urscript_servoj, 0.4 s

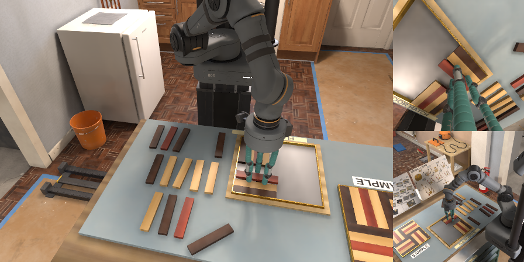R joints 37 -76 46 94 -13 47 -60, 500 163 43, 0 -1 -100, 100 -4 0, 35. Torso joints 821. Base. Camera 1062 117 667, -75 -17 -64, -19 98 -4
servoj([0.6385, -1.3261, 0.7967, 1.6409, -0.2194, 0.8264, -1.0559])
rq_move(184)
set_torso([0.821])
set_base([0.000, 0.000, 0.0000])

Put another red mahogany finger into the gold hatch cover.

servoj([0.6448, -1.3134, 0.8063, 1.6372, -0.2160, 0.8176, -1.0718])
rq_move(204)
set_base([0.000, 0.000, 0.0001])
